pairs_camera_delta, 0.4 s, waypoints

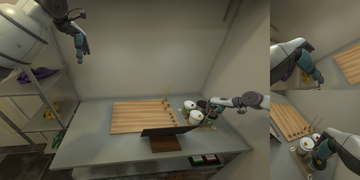R 535 161 766, -6 76 65, -52 -58 63, 0, tips 21 44 153, 25 67 155, 9 55 84. L -277 -186 577, 0 81 58, 12 58 -81, 119, tips 22 14 152, 30 -130 154, 6 -130 154. Base. Camera 748, 0 -81 -58

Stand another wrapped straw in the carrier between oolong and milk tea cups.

R: position x=+0 y=-4 z=-3 grip=+1 thumb thumb_x=+0 thumb_y=-1 thumb_z=+0 index index_x=+0 index_y=+1 index_z=+0 middle middle_x=+0 middle_y=+0 middle_z=-1 | L: position x=+0 y=+0 z=+0 | base forward=+0 left=+0 turn_left=+0.0
